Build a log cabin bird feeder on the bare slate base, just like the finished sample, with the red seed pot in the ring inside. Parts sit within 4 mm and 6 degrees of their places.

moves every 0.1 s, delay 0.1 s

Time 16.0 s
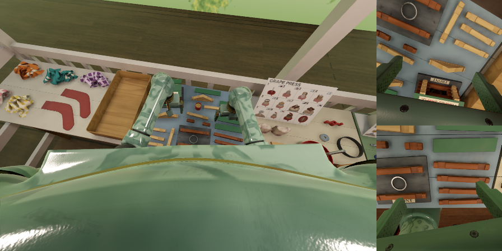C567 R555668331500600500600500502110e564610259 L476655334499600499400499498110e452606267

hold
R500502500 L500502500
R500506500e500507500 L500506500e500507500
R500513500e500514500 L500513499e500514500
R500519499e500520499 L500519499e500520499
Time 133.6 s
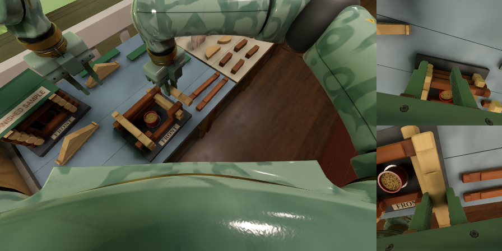C567 R482594321501600500563500578023e554538315 L429582316500600500563500578036e372530272

R483507496
Re496506499
hold
hold
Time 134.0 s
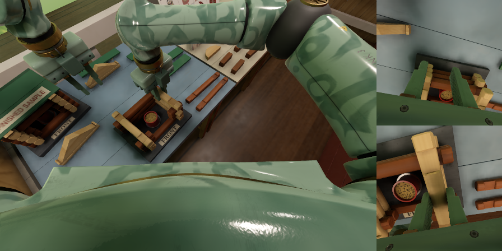C567 R478596320500600500563500578023e550540314 L429582316500600500563500578036e372530272

hold
hold
hold
R501500500
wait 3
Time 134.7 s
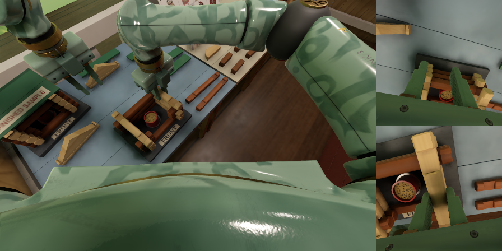C567 R478596321500600500563500578023e550540314 L429582316500600500563500578036e372530272

R501503499
R502507498500501500500
R502511498
R501512499
R500509500
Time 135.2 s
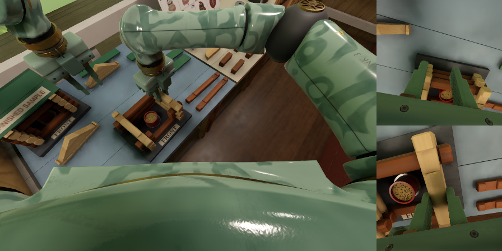C567 R478599320500600500564500577023e550543314 L429582316500600500563500578036e372530272

R500505500
R500502500
hold
hold
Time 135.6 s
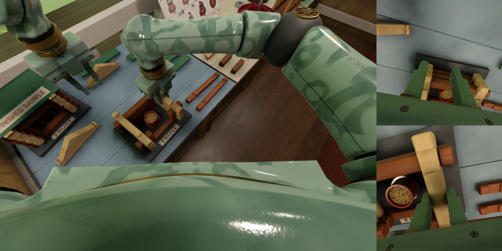C567 R478602320500600500564500577023e550544314 L429582317500600500563500578036e372530272

hold
R500500499500500500513
hold
hold
hold
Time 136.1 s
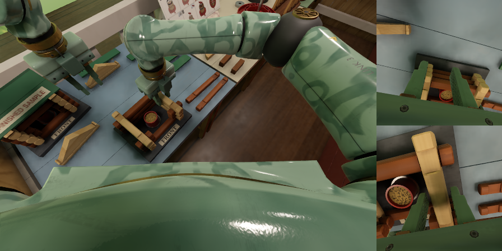C567 R478602320500600500564500577036e550544314 L429582317500600500563500578036e372530272

R502492500 L506499501500497500497
R503478500 L516497505500492500500
R513469500 L527496508500487500500
R527468499 L535498511501483500500
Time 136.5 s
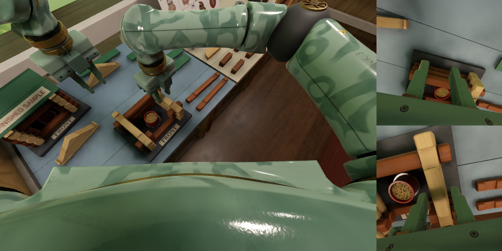C567 R481594320500600500564500577036e553538315 L435581319500600500554500584033e376528278

R540473499 L539500512501481500500
R548479499e547487500 L540502512500480500500
R551484499e548492497 L539503513500480500500
R552487499e550493493 L539505513501480500500
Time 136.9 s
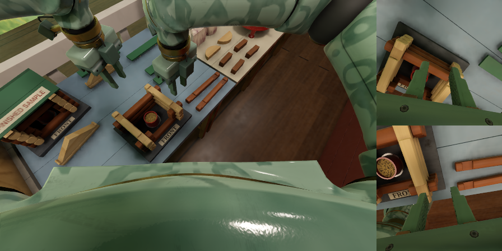C567 R501584320499600501564500577036e571532315 L453582325499600500524500597033e388525291

R553489499e550494489 L539506512501481499500
R553491499 L540506512500481499500
R552493499 L539507512500480499500
R553495499 L539508512501480500500
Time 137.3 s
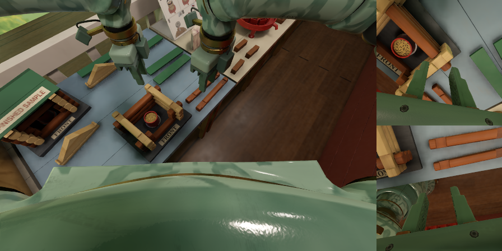C567 R521581320499600501564500577036e592530309 L468585329500600500499500600033e402523302

R553497499 L539511512501481500500
R553499498 L540513512501481499500
R548502499e540510472 L539516513500481499500
R540506499e531511475 L539517513500480499500
